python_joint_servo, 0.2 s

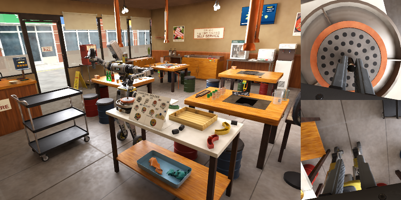R joints 128 34 -91 95 -56 107 -115, 381 -133 432, 1 0 -100, 0 -100 0, 24. L joints 74 94 -79 104 96 -71 -23, 384 461 165, 23 -14 -96, -52 -85 0, 13. Torso joints 475. Base. Camera 1735 1956 798, -72 -62 -33, -64 77 -3
right.servo_j([2.241, 0.599, -1.592, 1.658, -0.980, 1.862, -1.999])
right.gripper.move(0.024)
left.servo_j([1.296, 1.639, -1.383, 1.811, 1.673, -1.232, -0.395])
left.gripper.move(0.013)
torso.move(0.475)
base.move(0.000, 0.000, 0.000)

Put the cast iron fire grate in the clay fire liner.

right.servo_j([2.241, 0.600, -1.591, 1.660, -0.980, 1.862, -1.999])
left.servo_j([1.288, 1.638, -1.388, 1.812, 1.670, -1.219, -0.396])
left.gripper.move(0.000)
